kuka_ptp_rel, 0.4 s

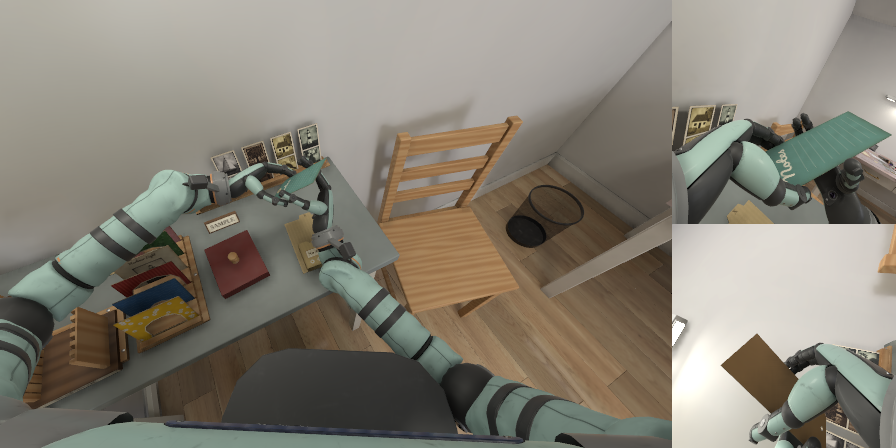R joints 17 -3 -41 84 26 38 72, 453 94 211, 22 72 66, 95 -30 0, 74, tips 12 -4 105, 17 82 106, 4 82 105. L joints 26 50 -30 100 130 -43 20, 461 113 166, -27 -92 -29, -95 29 -5, 47, tips 13 -8 105, 17 -70 106, 4 -67 106. Torso joints 288. Base. Head 2 52. Camera 108 5 583, 55 2 -84, 4 -100 0

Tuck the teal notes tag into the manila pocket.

R: PTP_REL {A1 -0.45, A2 1.22, A3 -0.34, A4 0.25, A5 -0.21, A6 0.92, A7 0.50}
R: GRIP(74.3)
L: PTP_REL {A1 0.03, A2 0.00, A3 -0.03, A4 0.02, A5 -0.05, A6 0.04, A7 0.04}
L: GRIP(32.8)
